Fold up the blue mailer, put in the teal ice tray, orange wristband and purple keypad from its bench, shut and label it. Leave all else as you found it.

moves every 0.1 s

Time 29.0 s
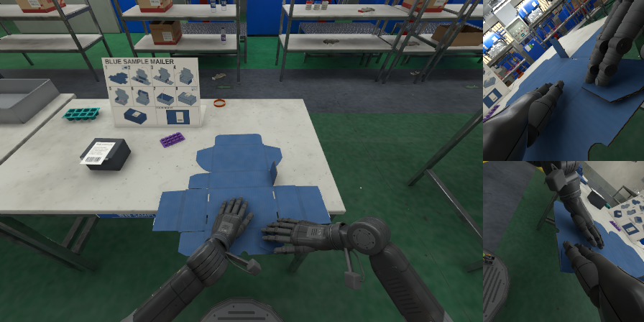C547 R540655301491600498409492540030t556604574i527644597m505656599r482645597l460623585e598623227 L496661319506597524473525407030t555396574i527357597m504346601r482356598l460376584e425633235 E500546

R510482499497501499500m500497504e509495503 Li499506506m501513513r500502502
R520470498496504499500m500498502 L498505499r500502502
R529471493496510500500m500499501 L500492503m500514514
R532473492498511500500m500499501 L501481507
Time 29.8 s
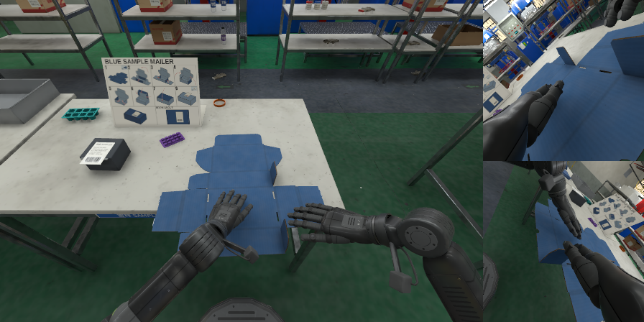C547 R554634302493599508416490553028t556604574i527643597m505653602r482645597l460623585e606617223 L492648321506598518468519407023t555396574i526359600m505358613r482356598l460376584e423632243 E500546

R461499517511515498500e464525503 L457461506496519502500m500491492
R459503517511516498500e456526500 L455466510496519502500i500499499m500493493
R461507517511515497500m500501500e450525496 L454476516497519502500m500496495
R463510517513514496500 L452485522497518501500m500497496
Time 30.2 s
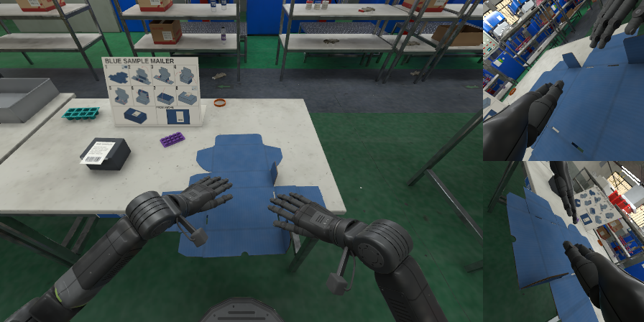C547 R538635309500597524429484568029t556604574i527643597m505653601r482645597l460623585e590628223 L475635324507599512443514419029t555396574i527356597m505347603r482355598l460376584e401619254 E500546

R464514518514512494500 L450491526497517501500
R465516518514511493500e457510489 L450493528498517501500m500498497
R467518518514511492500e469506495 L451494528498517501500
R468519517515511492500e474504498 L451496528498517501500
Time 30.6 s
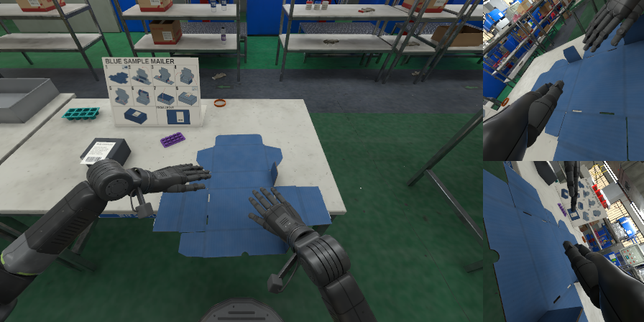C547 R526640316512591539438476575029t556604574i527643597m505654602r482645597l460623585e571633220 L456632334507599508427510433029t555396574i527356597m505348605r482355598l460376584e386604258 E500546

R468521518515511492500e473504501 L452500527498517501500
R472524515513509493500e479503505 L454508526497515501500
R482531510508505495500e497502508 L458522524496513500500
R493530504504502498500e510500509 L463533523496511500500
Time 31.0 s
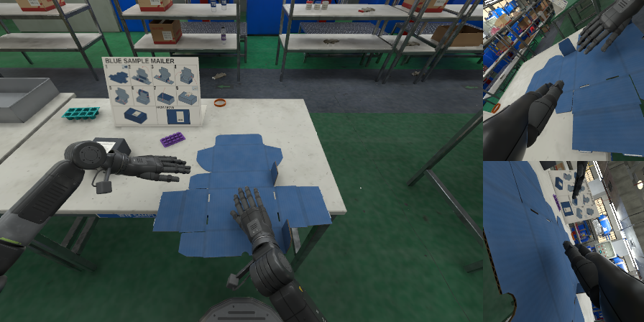C547 R513651323529580553447468578029t556604574i527643597m505654602r482645597l460623585e564634221 L434635346508600501412507453028t555396574i527356597m505349605r482355598l460376584e385598264 E500546

R500518502 L465537522496510500500
R502505501 L474536519497508500500
L492535513499505500500
L506527506500503501500
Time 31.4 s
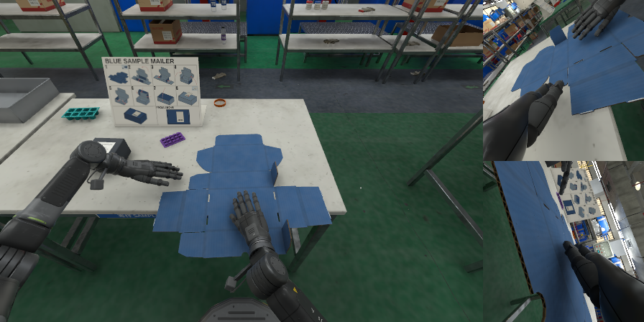C547 R513656324529579554447467578029t556604574i527643597m505654602r482645597l460623585e566634223 L424651353509600496407507463028t555396574i527356597m505349605r482355598l460376584e392601273 E500546

L508514502
hold
hold
hold
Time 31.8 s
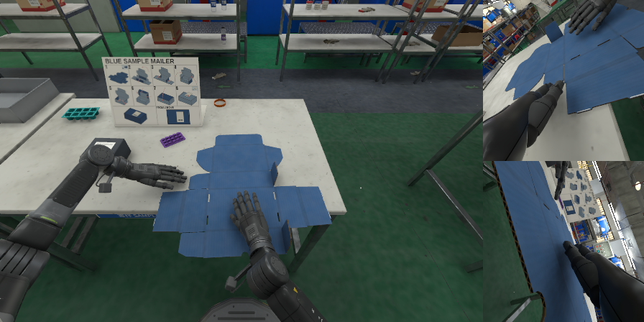C547 R513656324529579554447467578029t556604574i527643597m505654602r482645597l460623585e566634223 L425654354508600496407506464028t555396574i527356597m505349605r482355598l460376584e394602274 E500546

hold
hold
R502499500
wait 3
Le502503499
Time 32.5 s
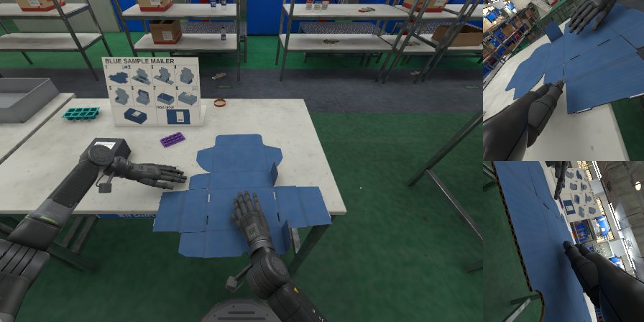C547 R513656324529579554447467578029t556604574i527643597m505654602r482645597l460623585e566634223 L425654354508600496407506464028t555396574i527356597m505349605r482355598l460376584e394602274 E500546

Le507509499
Le512513499
Le515514499
Le516514500
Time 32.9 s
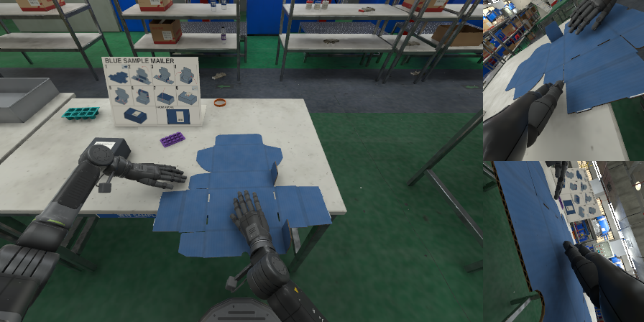C547 R513655324529579554447467578029t556604574i527643597m505654602r482645597l460623585e566634223 L425654354508600496407506464028t555396574i527356597m505349605r482355598l460376584e398606274 E500546

Le516513500
hold
hold
hold
hold
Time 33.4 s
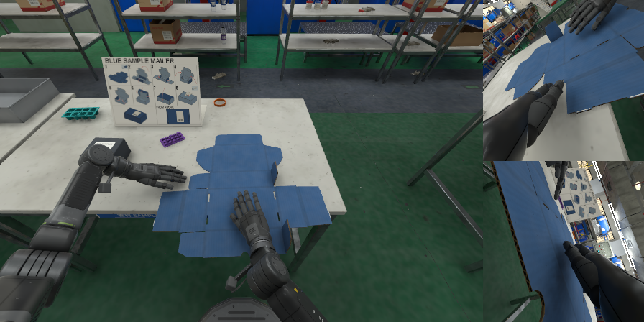C547 R513655324529579554447467578029t556604574i527643597m505654602r482645597l460623585e566634223 L425654353508600496407506464028t555396574i527356597m505349605r482355598l460376584e402610274 E500546

Re506499506
Re518499517
Re526498527
Re528497532 L501500500
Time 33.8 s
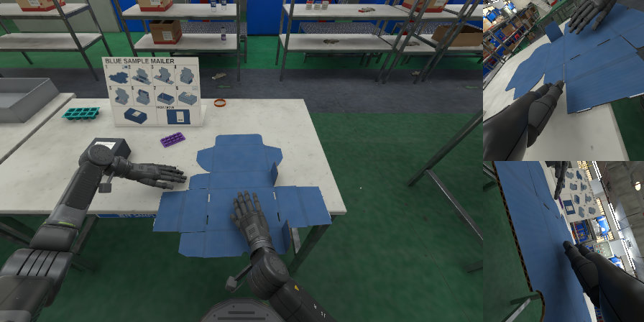C547 R513655324529579554447467578029t556604574i527643597m505654602r482645597l460623585e572634229 L425654354508600496407506464028t555396574i527356597m505349605r482355598l460376584e402610274 E500546

Re526494533
Re521493530
hold
hold
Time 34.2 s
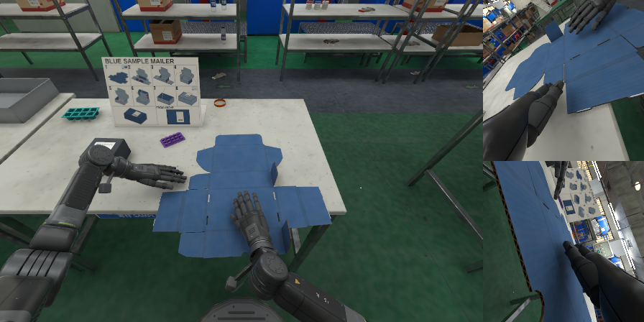C547 R513656324529579554447467578029t556604574i527643597m505654602r482645597l460623585e580632240 L425655353508600496407506464028t555396574i527356597m505349605r482355598l460376584e402610274 E500546

hold
hold
hold
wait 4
R501504499
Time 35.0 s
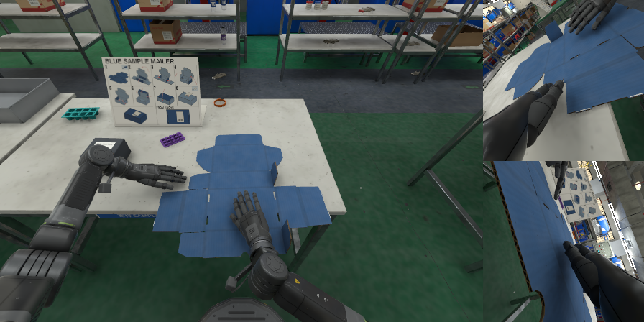C547 R513656324529579554447467578029t556604574i527643597m505654602r482645597l460623585e580632240 L425655353508600496407506464028t555396574i527356597m505349605r482355598l460376584e402610274 E500546

R501509498
R500511497
R500510497
R501508498t503498502
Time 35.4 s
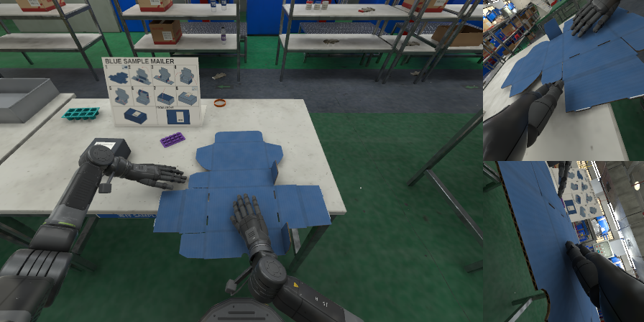C547 R512659323529579554447466578027t552606572i527643597m505654602r482645597l460623585e580632238 L425654353508600496407506464028t555396574i527356597m505349605r482355598l460376584e402610274 E500546

L502499500
Rt505497503 L508499499499499500500
R501502500498500499500 L514499499
R500502498494501503500t504497503e500500505 L518499498498499499500
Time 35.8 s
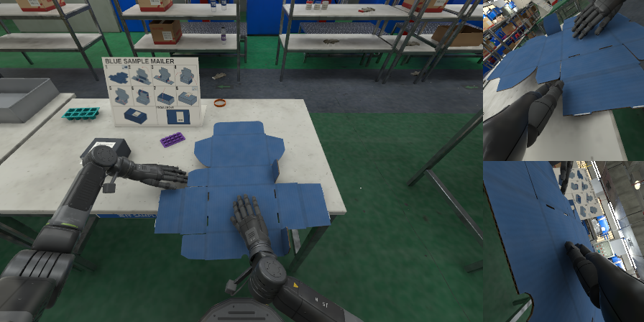C547 R512660323528579554448466578028t552606574i526644596m505654602r482645597l460623585e580632238 L428654353508600495407505463028t555396574i527356597m505349605r482355598l460376584e403610274 E500546

R499502496489502507500t505497502 L518499498498499499500
R498502495486503509500t505497502 L511499499
R496502494486503509500t505497502i501498502
R496502495486503509500t506497501 L502499500
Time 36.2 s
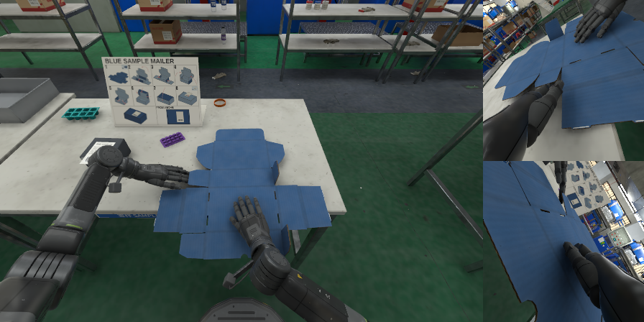C547 R510660320517591537455473585030t554604575i525645595m504654602r482645597l460623585e580632239 L432654353509599494408506462028t555396574i526357598m505349605r482355598l460376584e404611274 E500546

R496502495485503509500t506496501i502498503 Li502499499
R497502495485503509500t507496501 L501499500
R497502494485503509500t505498500i503497504 Li501499498
R497503494484503509500t504498499i503497504m500498502
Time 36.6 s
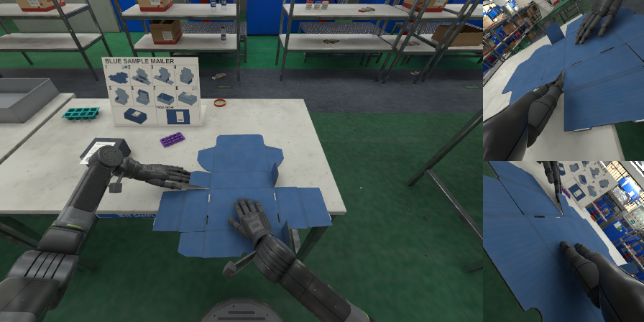C547 R508660318504598519463483591035t561601576i526646594m504657598r482645597l460623585e578632240 L432654353509599494408506462028t555396574i527357598m505349605r482355598l460376584e404612274 E500546

R497504495484502509500t496502499i503495506m500496504 L501497500i501499498
R499505497489501505500t495503499 L507489500498501500500
Ri503494507m501495505r500499502 L515480501497502499500
R501508498m501493508 L521476503498503499500
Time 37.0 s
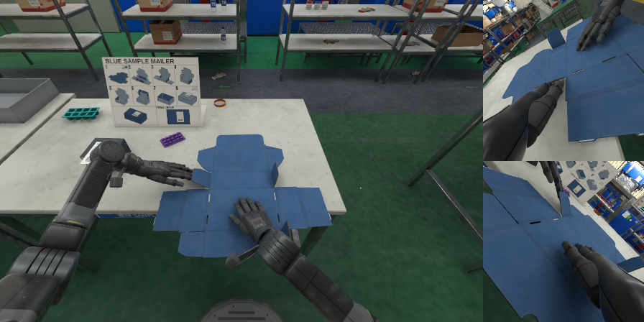C547 R507659317496599512466487593033t557604574i526646595m504658596r482647595l460623585e578632241 L436649353509599491407505464028t555396574i527357597m505349605r482355598l460376584e404611275 E500546

Ri504494506m500492509r500497504 L523479505499504500500
Rm500491511 L526485506500506500500
Rm500491511r501496504 L528492507501506500500
R501508497i503494507m500490511r500496504 L529500507503506500500m500499498
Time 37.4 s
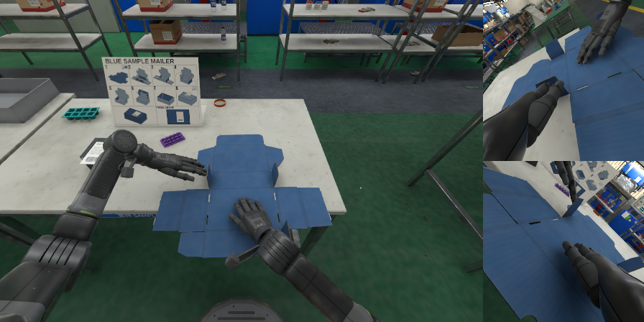C547 R507659317496599513466487593031t556604574i527644595m505657597r482646596l460623585e578632241 L447644355508599491404505471028t555396574i528356596m504350606r482355598l460376584e408609280 E500546

Rm500491511r500496504 L529507506505505501500i499500500m500497496
Ri503494507m500491511 L526515504505504501500i499500501m500496495
Rm500490511r500496504 L521520503504503501500m500495493
Ri503494506m500490511r500496505 L515521503m500495493
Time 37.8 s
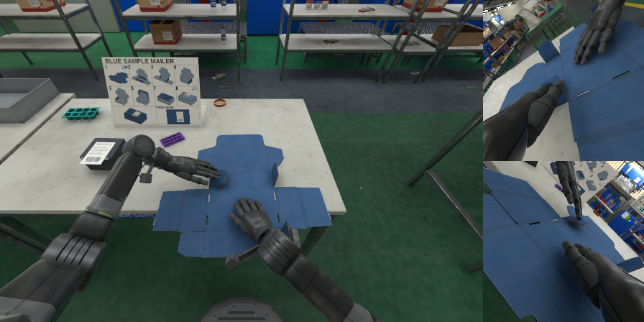C547 R507659317496599513466486593031t556604574i527644596m505656598r482645596l460623585e578632241 L456650357507600497403506477029t555396574i527356596m504349605r482355598l460376584e414612282 E500546

Rm500489512 L509519502502501501500m501496493
Rr500496505 L504512501m500497494
Rm500488512 L500502500m500497494
Rm500488513 L491487498498499500500m500502499
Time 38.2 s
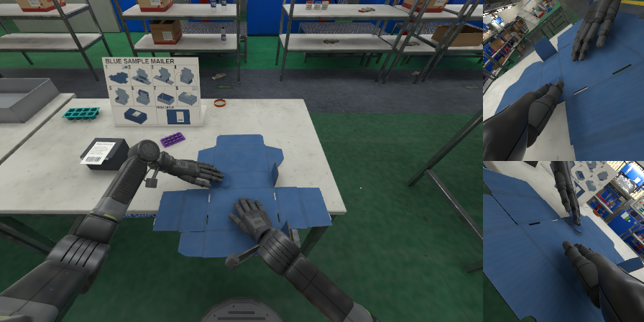C547 R507658317496599513466486593030t556604574i527643597m504656599r482645597l460623585e578632241 L458653357507600498403506477030t555396574i527356597m504346602r482355598l460376584e416613281 E500546

L480473496495497500500m500498494
Rm500487513 L468471494494495499500
Ri502495505m500487513 L461479489494493499500m501500500
Rm500487514 L457487480495492499500m500502504
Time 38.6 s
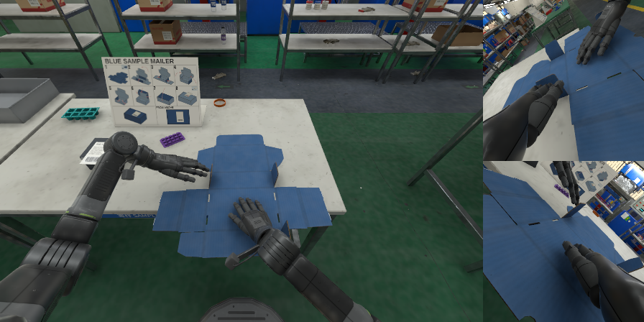C547 R507658317496599513466486593030t556604574i528643597m504655600r482645598l460623585e578632241 L444643353509599491405506469030t555396574i527356597m505346599r482355598l460376584e408610279 E500546

Rm500486514 L458492474497491500500m500502505
Ri501495505 L474497482m500502504
Rm500485514 L491499493m500500501
Rr501497503
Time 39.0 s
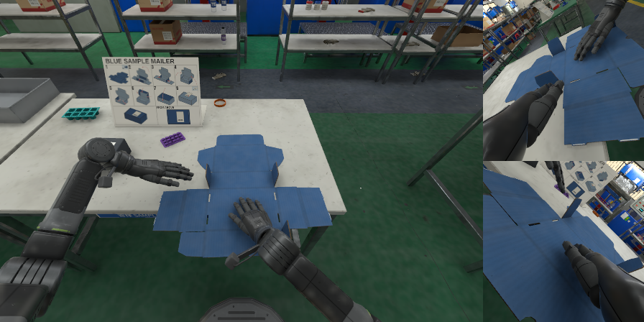C547 R507658317496599513466486593029t556604574i527642598m504655600r482644598l460623585e578632241 L435642346510599490407506462029t555396574i527356597m505347602r482355598l460376584e400611271 E500546

Rm501485514
Rm501485515
Rr501498503
Ri500496504 L501500501
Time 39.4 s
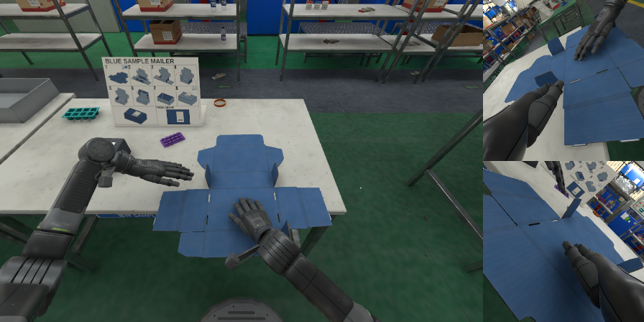C547 R507658317496599514466486593029t556604574i527642598m504655600r482645598l460623585e578632241 L435642346510599490407505463030t555396574i527356597m505347602r482355598l460376584e400611271 E500546

Rm501484515r501498502 L501500502
Rr501499502
hold
Ri500497504m501483516r501498502
Rr501499501
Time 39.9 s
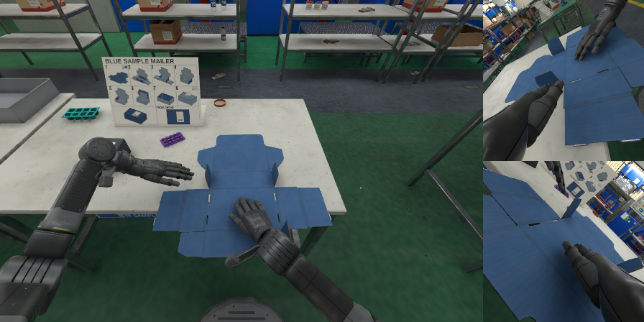C547 R507658317496599514466486593029t556604574i527643598m504655601r482644598l460623585e578632241 L435642347510599490407505463030t555396574i527356597m505347602r482355598l460376584e400611271 E500546

R502511500
R502511507i500497503m501482516r501498502
R502511509r501498501
R502511506492500497500i500498502m501483515
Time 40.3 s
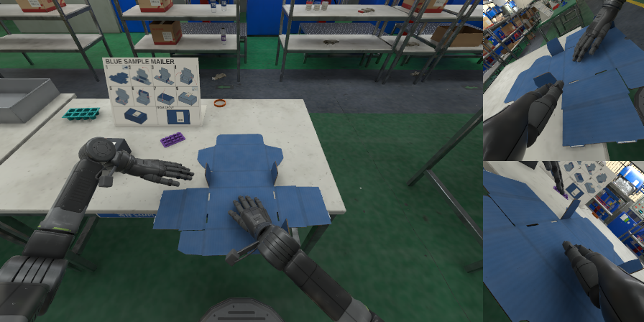C547 R506658320495599515465485592027t556604574i528641600m505652603r483643599l460623585e577632243 L435642347509599490407505463030t555396574i527356597m505347602r482355598l460376584e400611272 E500546

Ri499500501m501484515
Ri499500500m500484514r500501499
R503512500m500484514r499501499
R502503503i499500500m500484514r499501499 L500502490501497499500
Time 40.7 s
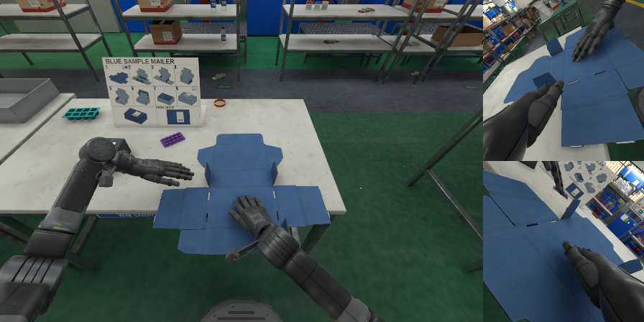C547 R506658321495599514465485592027t556604574i527641600m505652603r483644598l460623585e577632243 L435642347510599491408506462030t555396574i527356597m505347602r482355598l460376584e400611272 E500546

R500489508m499485514r499501499 L498505470502492499500e490515459
R498479509m499485513 L496507454503489498500
R499477506i500503496m498488510e492497524 L496508449503487498500
R501490500500501500500 L496507449503487498500
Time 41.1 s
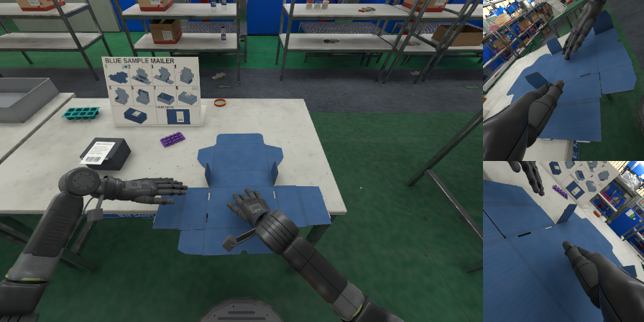C547 R506650322497600509465490593020t556604574i526642600m505636617r482644597l460623585e575632250 L433645328514599497415510448030t555396574i527356597m505347602r482355598l460376584e396616249 E500546

R503512495508502503500m499509493 L497507448503488498500
R504526490509501504500m500513489 L498507448503488498500e504503430
R503524490505500502500m500512489 L498508448503488497500e513501428
R503519493m500506494 L497509449503488497500e519497428
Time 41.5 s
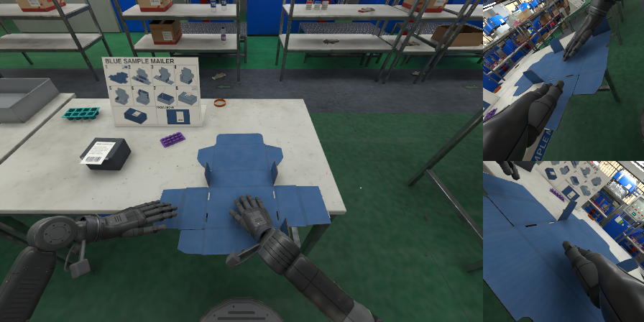C547 R507658320494598519467480592027t556604574i526641600m504651604r482644597l460623585e579632242 L432648307517598506426517434030t555396574i527356597m505347602r482355598l460376584e397618220 E500546

R502519495m501506494 L496510450502488498500e524491429
R502517496499500500500 L498513453503488498500e531489433
R502512497r500499501 L500518459504489498500e538488440
Ri501500500m502499501r501499502 L502525471505491498500
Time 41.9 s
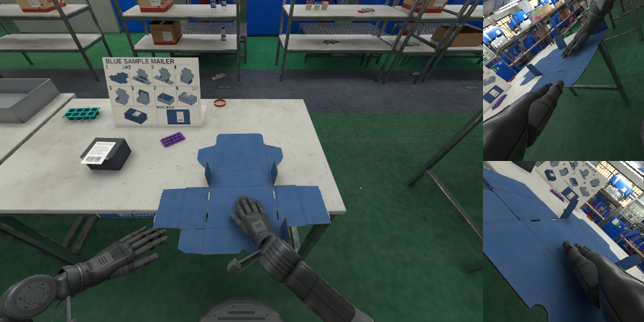C547 R507662319493597522467477592033t556604574i526646594m504658596r482647594l460623585e580632238 L431654289519597515439523424030t555396574i527356597m505347602r482355598l460376584e410614192 E500546

Ri502499501m502498503r501499502 L505531486507493498500
Ri502498502m502497504r500498503 L508535497508495499500
Rm501496505r500496505 L508536500508495499500
Ri501497503m501495506r500495506 L515528501506496499500e520504496
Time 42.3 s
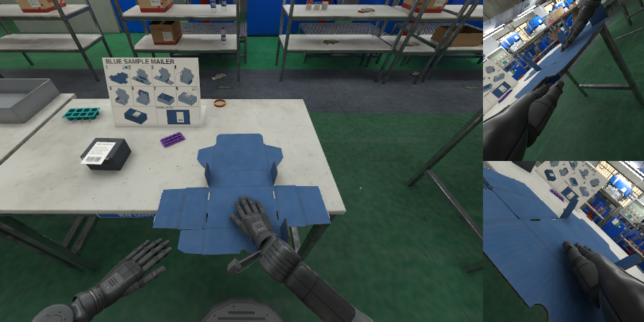C547 R507662319493597522468476592033t556604574i527646594m504658596r482648594l460623585e580632238 L434669287519594527446533422030t555396574i527356597m505347602r482355598l460376584e423614184 E500546

Ri501496503m501495506r500495506 L526514503e509500497
Ri501496503m501494507r500494507 L535504504e508501498
Ri501497502m501493508r500494507 L538500505e505501499
Ri502498501m501493508r500494507 L527493504499501501500e498500500
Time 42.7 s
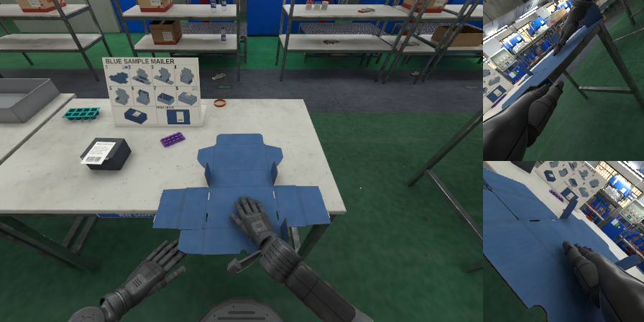C547 R507661320492597523468476591031t556604574i527645595m504656598r482646596l460623585e580632238 L448671288519594528447534423030t555396574i527356597m505347602r482355598l460376584e427615184 E500546

Ri502499499m501493508 L508480502496503502500e490497501
Ri502499499m501493508r500494507 L495470502493505503500e484498505
Ri502500497m501492508 L492466503492507504500e478501511
Ri502501497m501492509r500494506 L495467505490508503500e473505521
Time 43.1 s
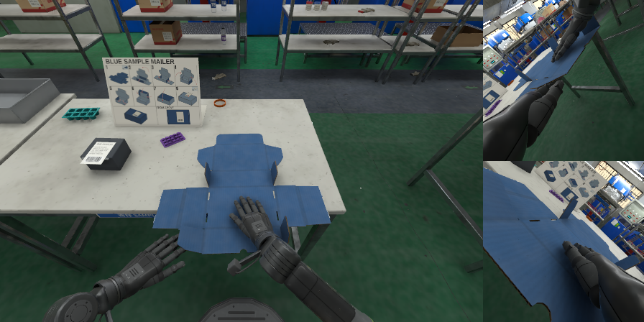C547 R507661320493597523467476591032t556604574i528646594m504656598r482646596l460623585e580632238 L446659288516597518439524424029t555396574i527357598m505347602r482355598l460376584e421615186 E500546

Ri501502495r500495506 L499466507487510502500i500501500e467508532
Ri500499499m501489512r500494507 L504467509486511503500
Ri499498503r500493508 L508469510487513503500i500499498
Ri498498504m502489513r500492508 L513475513490514503500i501497496
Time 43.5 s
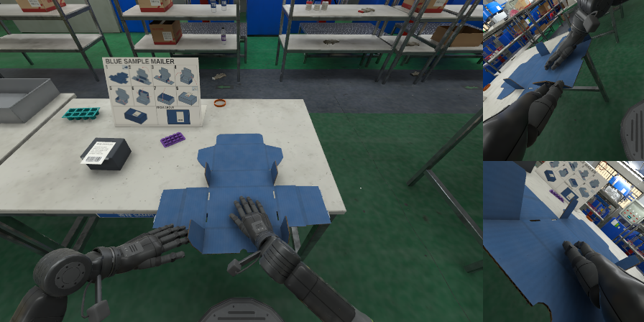C547 R507661319493597523467476591031t556604574i528645593m504656598r482646596l460623585e580632238 L448646291513599497426507433028t555396574i526359599m505347602r482355598l460376584e407618203 E500546

Ri498498504m502490511 L517484516496517502500i501496496
Ri499497505m502489512 L521495516500517501500
Rm502488512r501493507 L525505515502514501500
Ri500499502m502488513 L525513511503510501500i501499499
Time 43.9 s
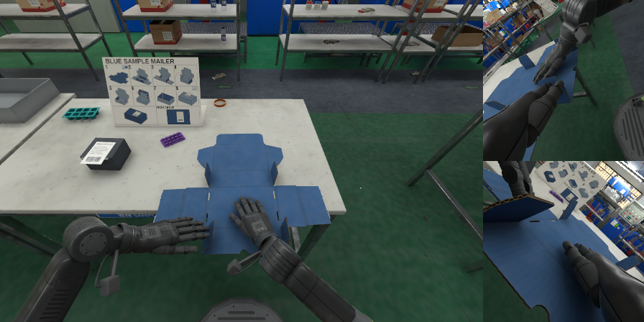C547 R507661319493597524467475591030t556604574i527644596m504655600r482645597l460623585e580632237 L457646297509599494413505450030t555396574i527355595m504347602r482355598l460376584e402621222 E500546

Ri499499502m502488513 L522519507503506501500i500501501e515510505
Rm502488513 L517522504
Ri499498502m502488512 L512522502502501500500
Ri499496504m502489512r501493507 L507517501m500500499
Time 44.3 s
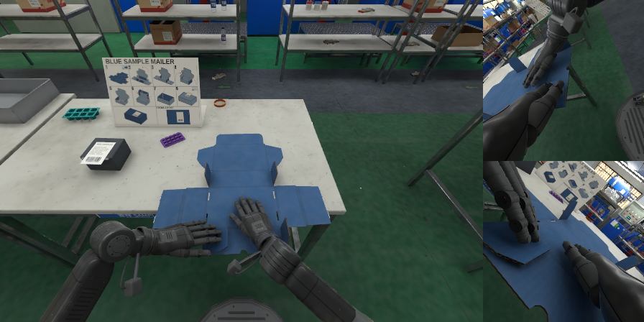C547 R507661319492597524467475591030t556604574i527644596m504655600r482644598l460623585e580632237 L463654298508600497411506454030t555396574i527357597m504346601r482355598l460376584e407625223 E500546

Ri499497503 L503509501
Ri500499501m503487513 L497495500499499501500
Ri500499501m503486513 L488479499497498501500m500501502
L478469496496495500500m500500501
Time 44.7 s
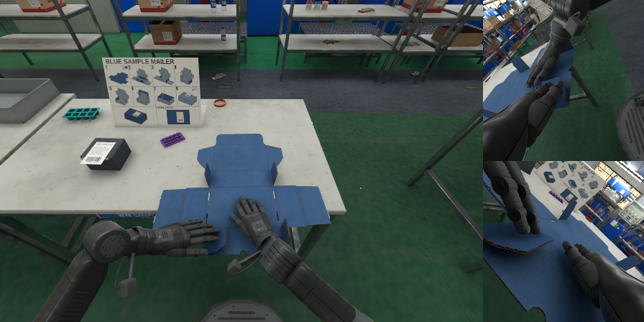C547 R507661320492597524467475591030t556604574i527644596m505654601r483644598l460623585e580632237 L459649297509600496412506452030t555396574i527357597m504345600r482355598l460376584e405624222 E500546

L470472490495489499500m500502502e486488484
R501502500 L464481496494489496500m500502502e487489485
R499489505r501494507 L459488514492493492500m500501501e485491506
R498480508r501496505 L463492531491496488500
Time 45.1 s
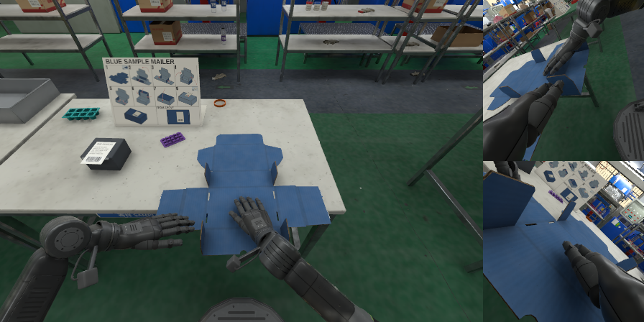C547 R506658321493597521467478592026t556604574i527643597m506647608r483639604l460623585e579632240 L444642299519598489420509441029t555396574i527357597m504347602r482355598l460376584e399619220 E500546

R499477506m501490508r500501500 L476493538490496486500
R497483504498497500500i500501499m499500500r499505495 L489494536489496486500
R492491505499491500500m498509492r499505495 L497495533488495486500
R489498507499486500500m498512490r499503496 L501495532488494486500
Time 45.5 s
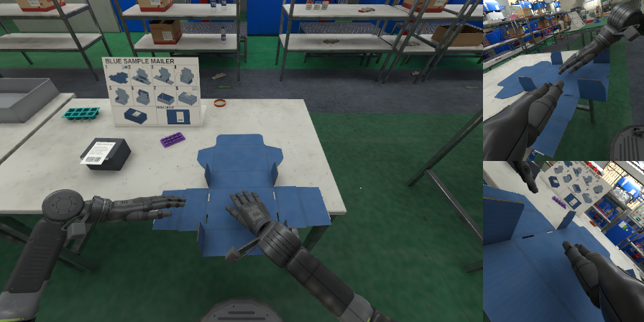C547 R504652322492598518459480589026t556604574i527644597m505647608r483644599l460623585e579632245 L441640313540588475427515434029t555396574i527357597m504347602r482355598l460376584e398620235 E500546

R487500509499484500500m499508492r500502498 L502497533489494486500
R487504509500485500500r500502497 L502497534489494486500
R488511508500487500500m500500499r500503497 L502497533489495486500
R493515504500490501500m500499500 L504496534489495486500
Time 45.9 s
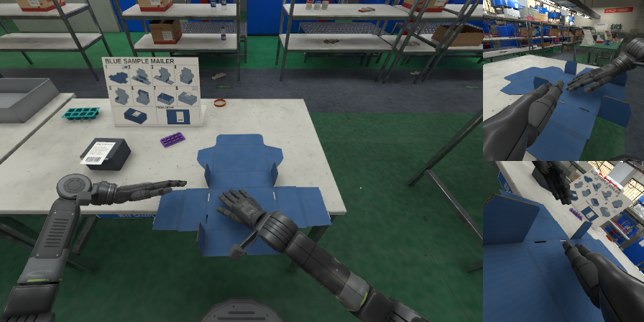C547 R499655325490598516443481580028t556604574i527644596m504650606r483645598l460623585e581629254 L442638324557575467434518427029t555396574i527357597m504347602r482355598l460376584e401621249 E500546

R499516499500495501500m500499500r500502498 L508495534488495486500
R503516496m500504495 L516493536487495486500
R505517494 L524490539487496486500
R505516495m501502496r500501499 L530489541488498487500
